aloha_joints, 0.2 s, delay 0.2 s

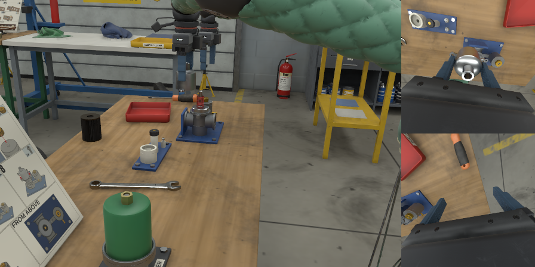R joints 99 56 -95 96 -85 92 -140, 821 -379 162, 0 0 -100, 0 -100 0, 110. L joints 109 27 -104 98 106 -83 70, 778 5 204, 0 0 -100, 4 -100 0, 59. Torso joints 564. Camera 399 1098 467, 27 -89 -36, -95 -30 2
[1.911, 0.465, -1.818, 1.703, 1.851, -1.444, 1.224, 0.53, 1.720, 0.970, -1.655, 1.668, -1.490, 1.597, -2.445, 1.00, 0.564]

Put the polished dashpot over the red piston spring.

[1.916, 0.414, -1.828, 1.750, 1.859, -1.408, 1.407, 0.44, 1.720, 0.968, -1.655, 1.667, -1.491, 1.597, -2.444, 1.00, 0.564]
